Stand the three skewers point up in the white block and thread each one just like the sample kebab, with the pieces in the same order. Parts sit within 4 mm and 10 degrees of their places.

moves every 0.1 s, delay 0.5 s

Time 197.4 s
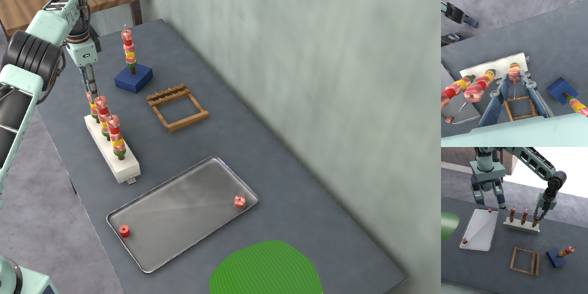C547 R404711507500600500449500586028e412623421

hold
R500500500
hold
hold
R499491500
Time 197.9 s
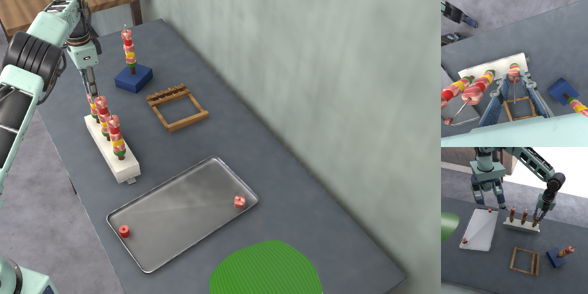C547 R404712507500600500449500586028e412624422

R497476499
R490472489500500500493
R480483474
R484498462500499500500
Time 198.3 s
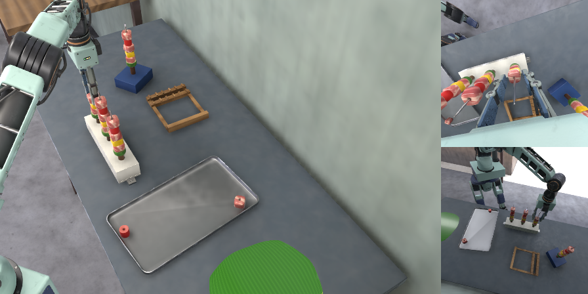C547 R404712507500600500449500586042e412624422

R502509456500498500500e515469470
R517515454500498501500
R522517452
R521516453499498501500
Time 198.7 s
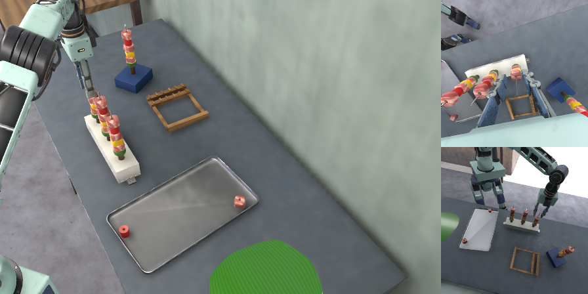C547 R401704503500600500449500586036e411619419

R521516454
R521516455499498500500
R521517454499498500500
R521517454499498500500e512489476
